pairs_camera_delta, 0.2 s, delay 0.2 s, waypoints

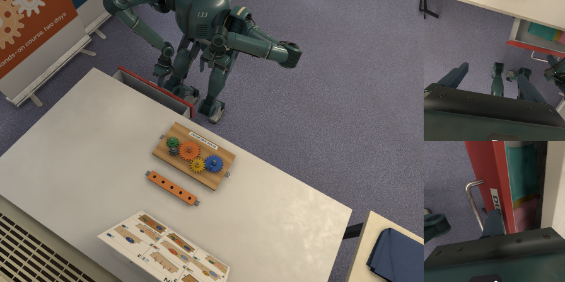R -282 -296 1462, -30 75 59, -41 46 -79, 0. L 6 -301 1232, -12 52 85, -86 -48 18, 109. Base. Camera 1955, 6 -43 -90

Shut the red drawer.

R: position x=-15 y=+27 z=-14 rotation rx=-3.1 ry=-1.7 rz=+0.6 | L: position x=+0 y=+1 z=-1 rotation rx=+0.6 ry=+0.1 rz=-0.1 | base forward=+0 left=+0 turn_left=+0.0
